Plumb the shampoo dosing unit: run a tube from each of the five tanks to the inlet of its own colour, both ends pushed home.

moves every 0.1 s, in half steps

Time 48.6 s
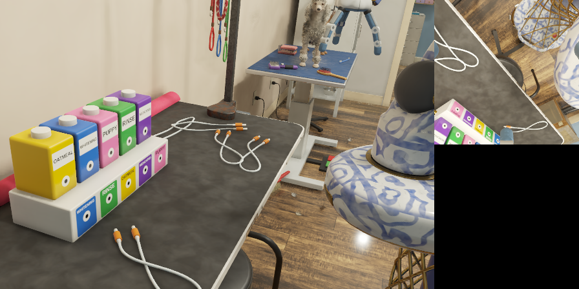C524 R586548527500600500505500400142t500418647i571541647m429541647e651485478

hold
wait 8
R497500497
R485506489500504500500t500506500i495497500m505497500
R471514478498510501500t500512500i490494500m510494500
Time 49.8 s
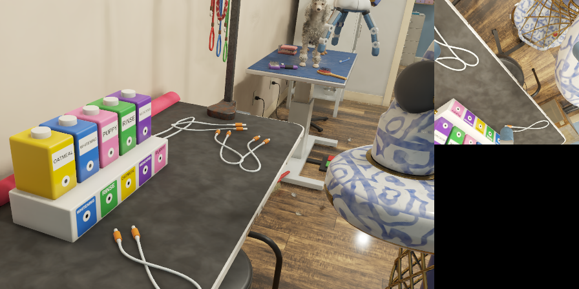C524 R584549526499600500502500400139t500422647i567539647m433539647e651484478

R451522463498516501500t500511500i490494500m510494500
R435528450498520501500t500509499i491495499m509495499
R425532443498522501500t500506500i491495500m509495500
R420534436497524503500t500505500i490495500m510495500
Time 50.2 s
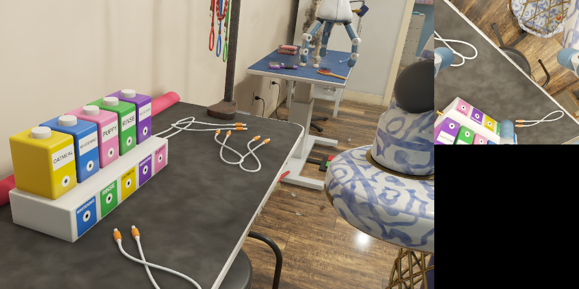C524 R572554517499600499489499401115t500434647i556532647m444532647e642479476

R420534436495524504500t500506500i490494500m510494500
R417536436495524504500t500507500i490494500m510494500
R417536436498524504500t500508500i490494500m510494500
R419534435498524504500t500508500i490494498m510494498
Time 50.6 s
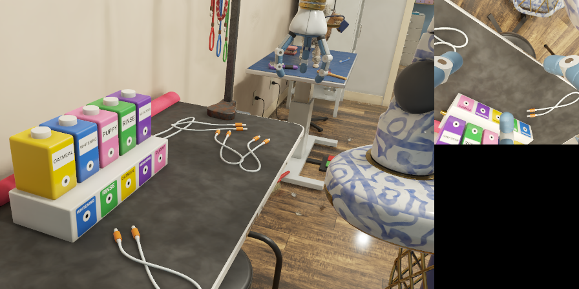C524 R553563501497600498469497405087t500443647i542524647m458524647e627473472

R419534432497526505500t500508500i490494494m510494494
R416536435497526505500t500508500i490494490m510494490
R417536436497524505500t500508500i489494488m511494488
R419534435497524505500t500511495i490494492m510494492
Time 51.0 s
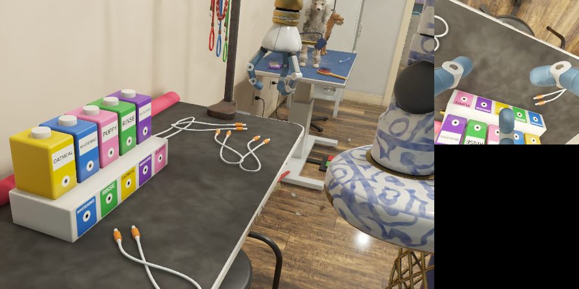C524 R535570488494600497452495412058t500454647i528516635m472516635e609470465

R418534433497526505500t500512490i491495496m509495496
R418536433497526505500t500511488i493496499m507496499
R418536433498524504500t500512491
R419534435498524504500t500509495
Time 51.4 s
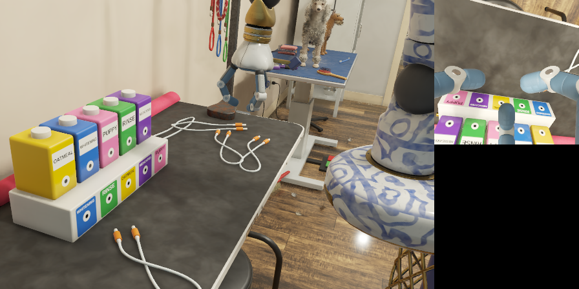C524 R518578474492600498437493423035t500470634i520512633m480512633e590472453

R418534433497526505500t500507498
R418536433497526505500t500505500
R418536433500524506500t500495502i496498498m504498498e433536442
R419534435500524506500t500502500i500500499m500500499e437540441
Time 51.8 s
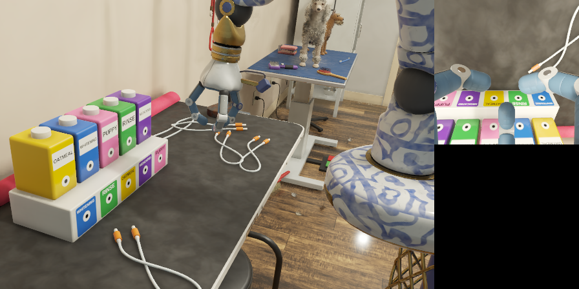C524 R500586460489599499424491436031t500472634i518511632m482511632e574478441

R419534435498526504500i501500500m499501500e441546445
R419534435498526504500i502501501m498501501e443550451
R418536433500524506500e446554451
R420536436500524506500e449556452
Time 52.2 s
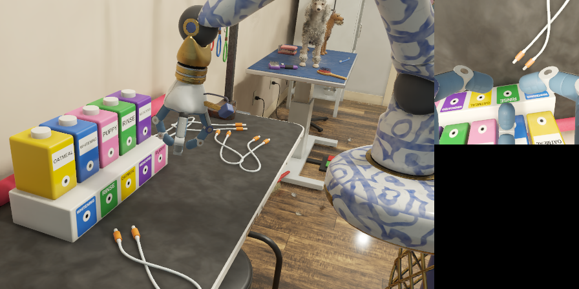C524 R483593447487599502413489452030t500477633i520511633m480511633e561489429

R427544441500522506500e451560458
R436554449498520504500e455562465
R453566463498514504500
R471572478498508504500
